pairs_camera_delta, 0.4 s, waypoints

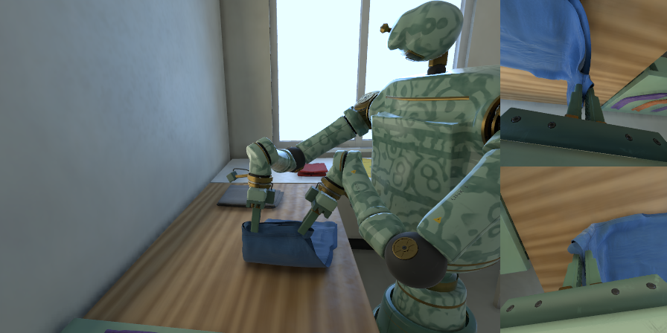R 15 171 791, -9 98 19, 16 -17 97, 8. L 145 170 764, -51 83 23, -16 17 -97, 7. Base. Camera 1298, -5 -96 -26

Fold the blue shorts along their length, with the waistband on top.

R: position x=-1 y=+0 z=+0 rotation rx=+0.1 ry=+0.1 rz=+0.2 grip=-1 | L: position x=+0 y=+0 z=+0 rotation rx=+0.0 ry=+0.0 rz=-0.1 grip=+1 | base forward=-2 left=-5 turn_left=+0.0
